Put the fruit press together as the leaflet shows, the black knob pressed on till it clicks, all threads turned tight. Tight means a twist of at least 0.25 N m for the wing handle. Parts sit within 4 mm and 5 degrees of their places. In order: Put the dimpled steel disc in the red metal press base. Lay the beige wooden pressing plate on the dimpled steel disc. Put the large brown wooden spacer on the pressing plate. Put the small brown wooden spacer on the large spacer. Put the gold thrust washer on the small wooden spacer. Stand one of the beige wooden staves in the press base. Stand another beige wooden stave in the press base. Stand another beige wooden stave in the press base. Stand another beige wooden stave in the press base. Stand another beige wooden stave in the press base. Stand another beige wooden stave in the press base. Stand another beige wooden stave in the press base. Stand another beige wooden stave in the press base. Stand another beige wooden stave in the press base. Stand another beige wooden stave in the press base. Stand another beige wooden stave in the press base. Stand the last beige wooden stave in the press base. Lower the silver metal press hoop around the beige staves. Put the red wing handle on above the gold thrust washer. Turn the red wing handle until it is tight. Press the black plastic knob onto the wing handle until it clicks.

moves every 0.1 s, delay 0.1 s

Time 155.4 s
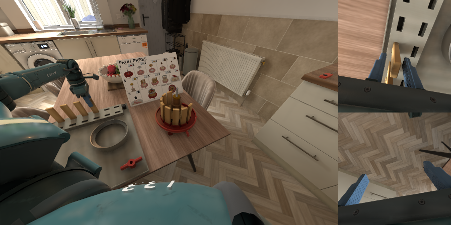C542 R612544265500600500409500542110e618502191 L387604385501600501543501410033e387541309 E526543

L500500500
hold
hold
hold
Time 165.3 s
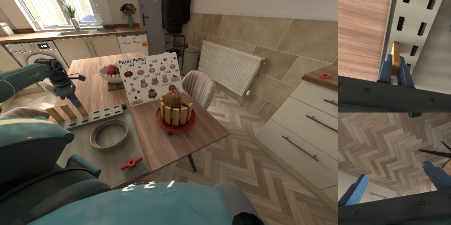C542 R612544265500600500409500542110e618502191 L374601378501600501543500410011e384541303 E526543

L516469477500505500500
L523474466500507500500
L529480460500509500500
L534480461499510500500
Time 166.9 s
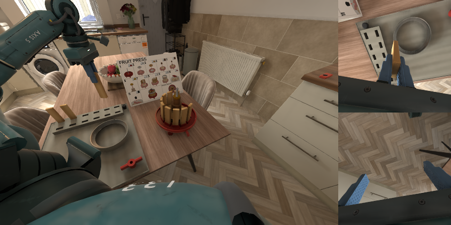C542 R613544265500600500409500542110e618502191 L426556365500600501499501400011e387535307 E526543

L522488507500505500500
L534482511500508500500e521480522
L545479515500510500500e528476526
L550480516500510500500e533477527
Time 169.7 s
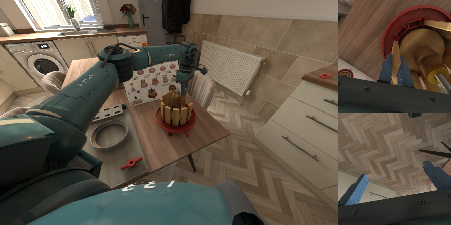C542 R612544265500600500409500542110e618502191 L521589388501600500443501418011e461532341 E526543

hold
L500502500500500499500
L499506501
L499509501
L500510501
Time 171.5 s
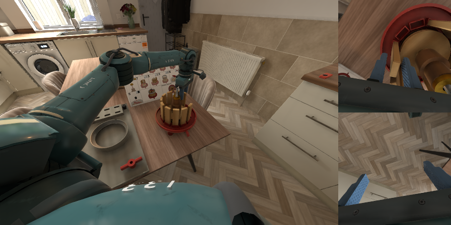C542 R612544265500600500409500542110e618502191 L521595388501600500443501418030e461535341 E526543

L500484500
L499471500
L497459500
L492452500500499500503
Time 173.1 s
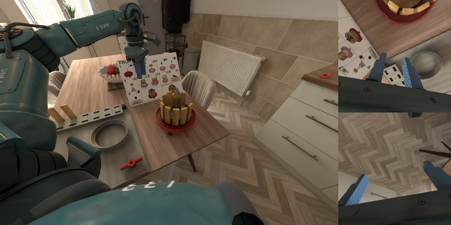C542 R613544265500600500409500542110e618502191 L466560382501600501475502403033e415522330 E526543

L448502494500491500500
L448503494500490500500
L447504495500490500500
L447506495500490501500
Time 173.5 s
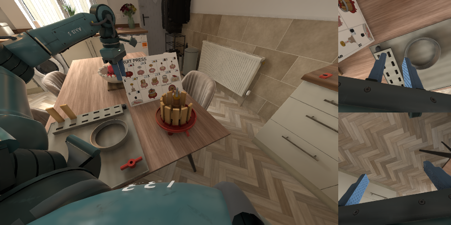C542 R612544265500600500409500542110e618502191 L443561380501600501490501401033e401526322 E526543

L448507494500490501500
L448508494499490500500
L449510495499490500500
L449512495500490501500
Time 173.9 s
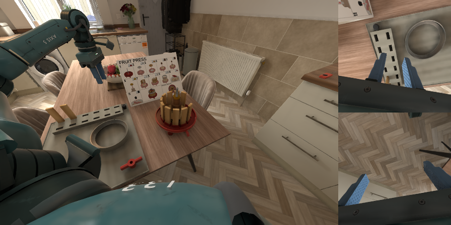C542 R612544265500600500409500542110e618502191 L419564378501600501505501400033e391532312 E526543

L449512495500491501500
L449513495500491501500
L450515495500490500500
L450516495500490500500
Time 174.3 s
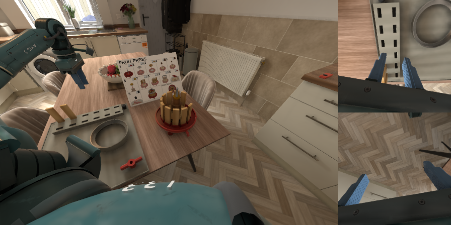C542 R612544265500600500409500542110e618502191 L397570376500600501520501402033e385537305 E526543

L450517495500490501500
L451518495500491501500
L451520495500491500500
L455525495500491500500
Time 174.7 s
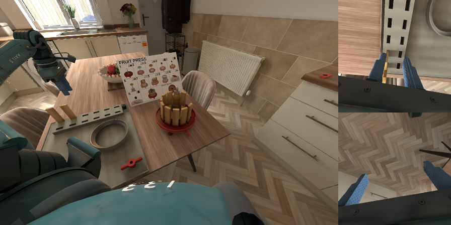C542 R612544265500600500409500542110e618502191 L375578373501600501534501406033e382540300 E526543

L462533496500492501500
L474540497500495501500
L487544499
L496539500
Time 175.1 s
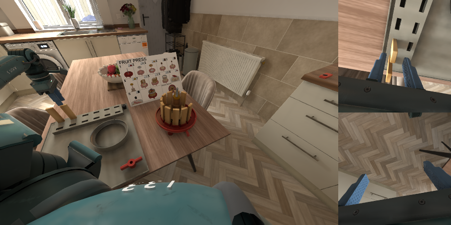C542 R612544265500600500409500542110e618502191 L361593372500600500543500410033e382541299 E526543

L499528500
L500516500501499500500
hold
hold
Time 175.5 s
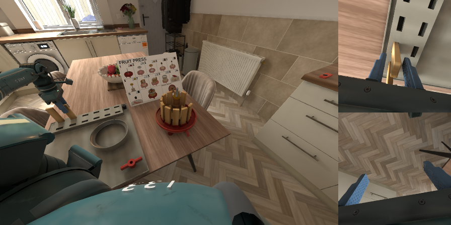C542 R612544265500600500409500542110e618502191 L360604372500600501543501410033e382541299 E526543

hold
hold
L500500500500500500467
hold
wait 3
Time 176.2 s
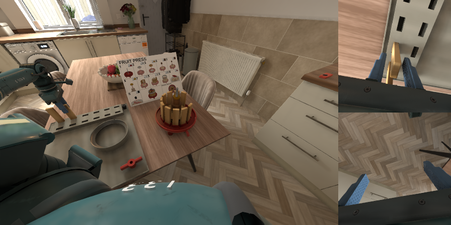C542 R612544265500600500409500542110e618502191 L360604372500600501543501410031e382541299 E526543

hold
hold
hold
L500498500
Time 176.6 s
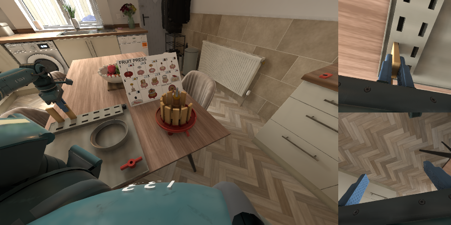C542 R612544265500600500409500542110e618502191 L360604372500600501543501410011e382541299 E526543

L500489500
L502478499500501500500
L508469491500504500500
L516466481500507500500
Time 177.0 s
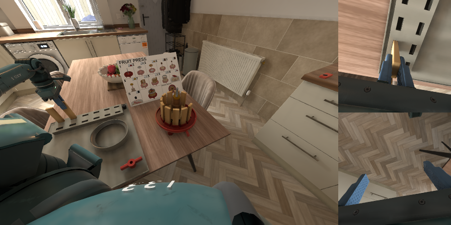C542 R612544265500600500409500542110e618502191 L361598371500600501542501409011e381541298 E526543

L526469474500510500500
L535475471499512500500
L543479477499513500500e494507479
L548480485499513499500e498506491
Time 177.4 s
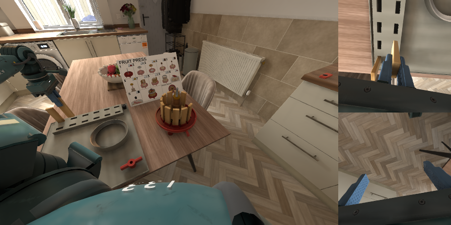C542 R612544265500600500409500542110e618502191 L373585360499600502528502404011e377544286 E526543

L551480492499514499500e501502503
L552481496499514499500
L552482499499514499500
L552481500500514499500
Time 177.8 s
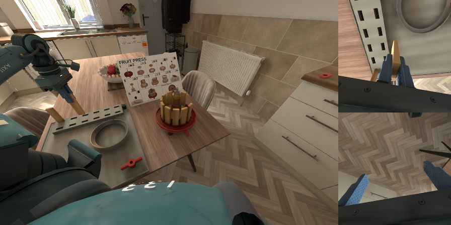C542 R612544265500600500409500542110e618502191 L395576357500600502507502400011e376545286 E526543

L552481500500514500500
L552482501500514500500
L552482503499514500500
L551482505499514499500
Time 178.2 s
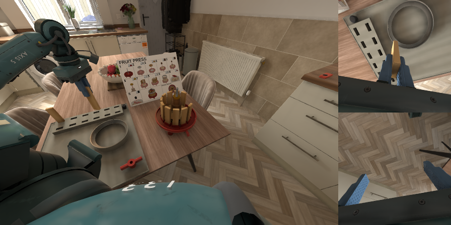C542 R612544265500600500409500542110e618502191 L418568357500600502486502401011e380541295 E526543

L551482506500514499500
L551482506500514499500
L551482508500514500500e525483532
L551482510500513500500e529480532
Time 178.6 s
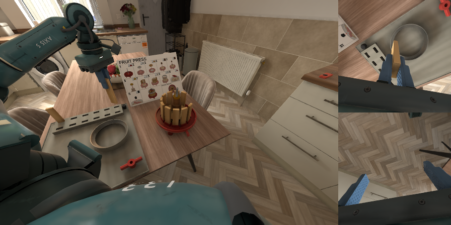C542 R612544265500600500409500542110e618502191 L440560360500600501465501406011e388535309 E526543

L550482511500512500500e532480530
L550483512500512499500
L550484514500513499500e538480526
L549485515500513500500e540476522
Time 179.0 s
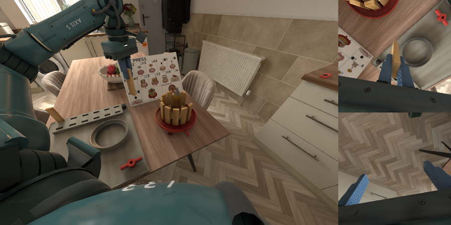C542 R612544265500600500409500542110e618502191 L462552365501600500448501415011e402527323 E526543

L549484517501513500500e542472517
L548484518501513499500e544475514
L548484519500513499500e548476511
L548486520500513500500e552480509
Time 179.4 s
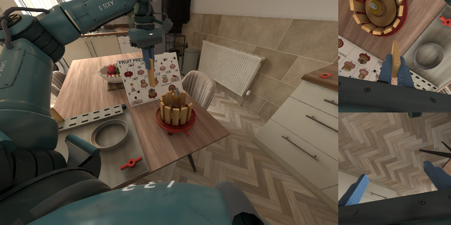C542 R612544265500600500409500542110e618502191 L484545372501600500432501427011e421516332 E526543

L550489517501513500500
L552493513501513500500
L553497508501513499500
L552503505501513499500
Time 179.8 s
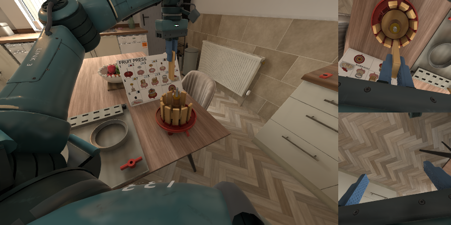C542 R612544265501600500409500542110e618502191 L506541379500600500419500441011e445509335 E526543

L545518503501512500500
L535534502500510500500
L522546502500506500500
L513551501
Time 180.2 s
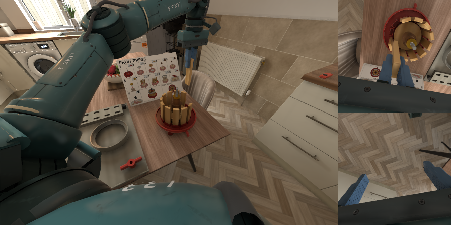C542 R612544265500600500409500542110e618502191 L524551380500600500410500456011e464513336 E526543

L508553501500501499500
L505553500
L502551500
L501547500
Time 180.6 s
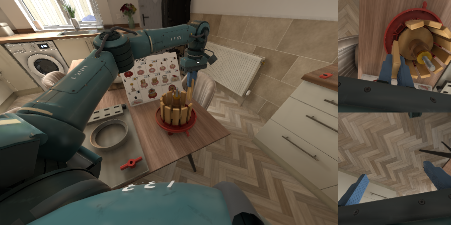C542 R612544265500600500409500542110e618502191 L528574380501600500410501457011e464524339 E526543

L501535500
L500523500
L500511500
hold
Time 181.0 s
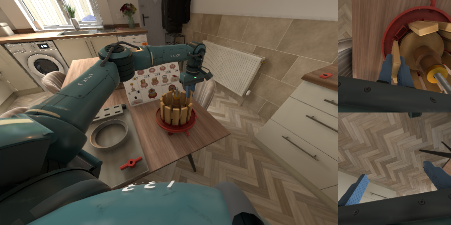C542 R612544265500600500409500542110e618502191 L528588380501600500410501457011e463531340 E526543

L500500500
hold
L500500500
L500504501
L500508501500499501500
L500510501
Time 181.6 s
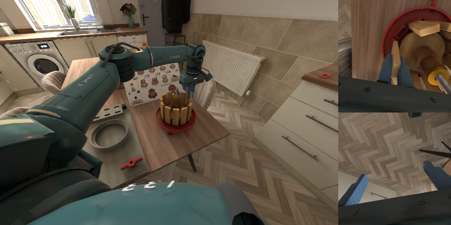C542 R612544265500600500409500542110e618502191 L528589380501600500410501457011e463532341 E526543

L500510500
L500510500
L500510500
L500506500
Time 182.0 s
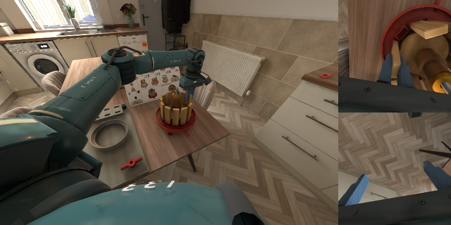C542 R612544265500600500409500542110e618502191 L528593380500600500410501456011e463534341 E526543

hold
hold
L500500500500500500519
hold
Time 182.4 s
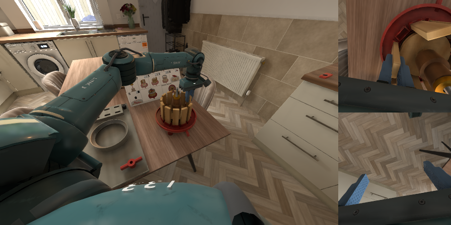C542 R612544265500600500409500542110e618502191 L528595380500600500410500456011e463535341 E526543

hold
hold
hold
hold
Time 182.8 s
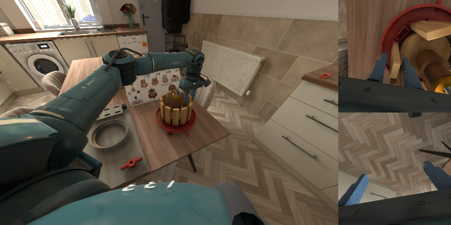C542 R612544265500600500409500542110e618502191 L528595380500600500410500456030e463535341 E526543

L500494500
L500483500
L499469500
L498457499
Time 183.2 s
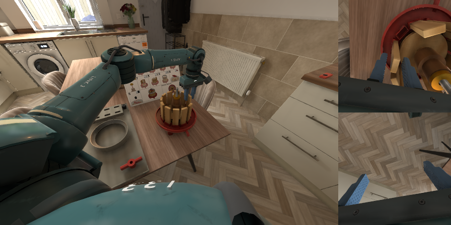C542 R612544265500600500409500542110e618502191 L528590380500600500410500456030e463533341 E526543

L491451499500499500503
L482452499500496500500
L469460497500492500500
L457474496500489500500
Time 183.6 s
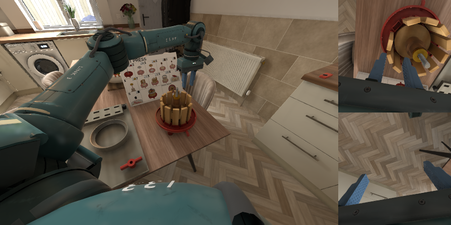C542 R612544265500600500409500542110e618502191 L522569380501600501412501452033e459524340 E526543

L449485496500487500500
L446490496499487500500
L445492495499487501500e451496491
L446493495499487501500
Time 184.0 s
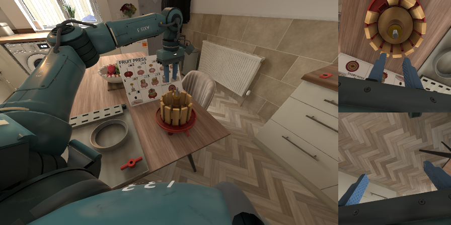C542 R612544265500600500409500542110e618502191 L500563378501600501423501437033e439521338 E526543

L446494495500487500500
L445496495500487500500
L445497495499486500500
L445498496499486500500
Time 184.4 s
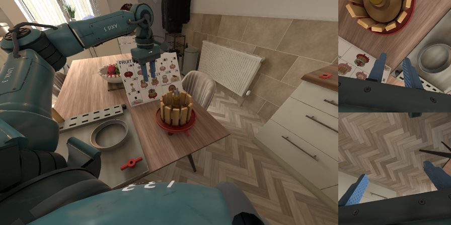C542 R612544265500600500409500542110e618503191 L476561376501600501437501422033e418521332 E526543

L446499496500487500500
L446500495500487501500
L446501495500487501500
L446502496500486500500
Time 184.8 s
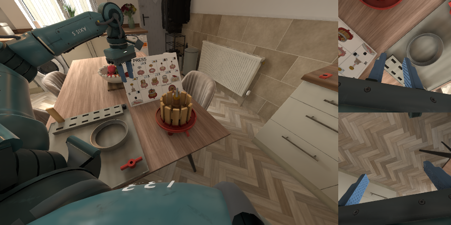C542 R613544265500600500409500542110e618503191 L452560374500600501454501411033e402526323 E526543

L445504495499486500500
L445506495499487501500
L446507495500487501500
L446507496500486500500
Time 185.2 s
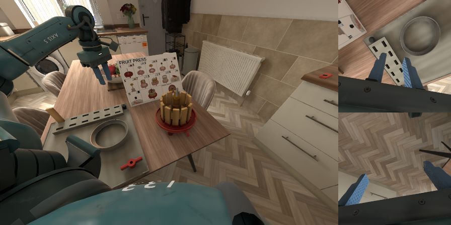C542 R612544265500600500409500542110e618503191 L427562372500600501474501404033e390532312 E526543

L446509496500487500500
L447511496500487501500
L447511495500486501500
L447512495500487500500
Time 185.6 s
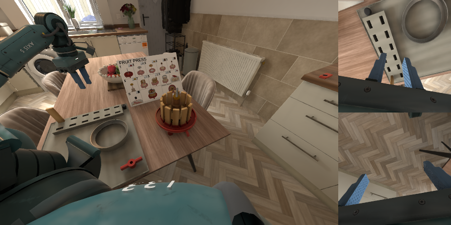C542 R612544265500600500409500542110e618503191 L404566370500600501494501400033e384538303 E526543

L447514496500487500500
L448515496500487501500e496509489
Re500502500 L448516496500487501500e496509492
L448517496500487500500e498505494
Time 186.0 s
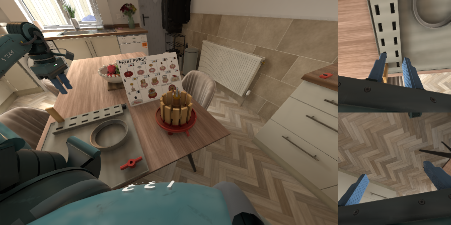C542 R612543265500600500409500542110e618502191 L380572368500600501514501401033e380541296 E526543

L449517496500487500500e500502497
L449519496500487501500
L452524496501487501500
L458531497500489501500
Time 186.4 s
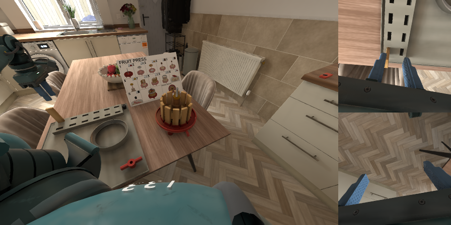C542 R612544265500600500409500542110e618503191 L358580366501600501534501406033e380543295 E526543

L469539498500492501500
L484544500
L494541501
L499530501
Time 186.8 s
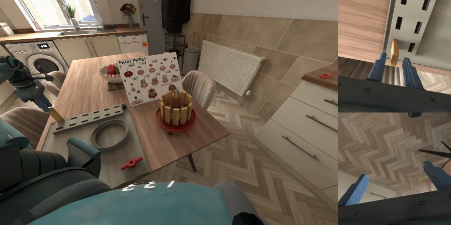C542 R612544265500600500409500542110e618503191 L346598365500600500543500410033e381542297 E526543

L501517501
hold
hold
hold
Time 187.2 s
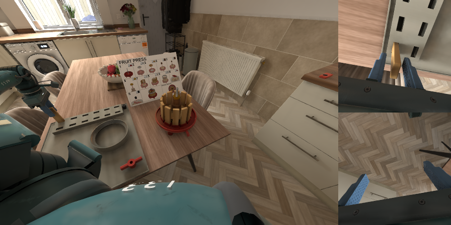C542 R612544265500600500409500542110e618503191 L346604365500600501542501409033e381542298 E526543

L500500500500499500500
hold
hold
L500500500500500500467
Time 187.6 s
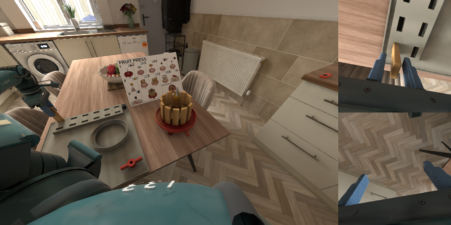C542 R612544265500600500409500542110e618503191 L346604365500600501543501410033e381542298 E526543

hold
hold
hold
hold
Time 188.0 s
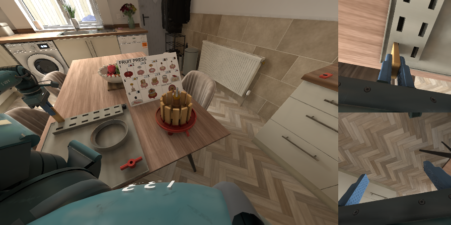C542 R612544265500600500409500542110e618503191 L346604365500600501543501410012e381542298 E526543

hold
L500494500
L500483500
L508474499
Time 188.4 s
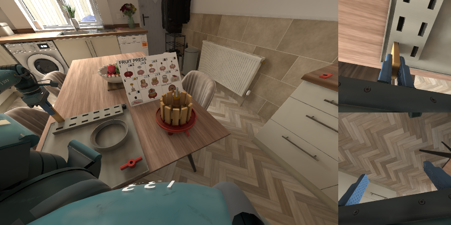C542 R612544265500600500409500542110e618503191 L346602365500600501543501410011e381542298 E526543

L523470497
L536474495500497500500e493512480
L547483493500492500500e493513481
L553491493500490499500
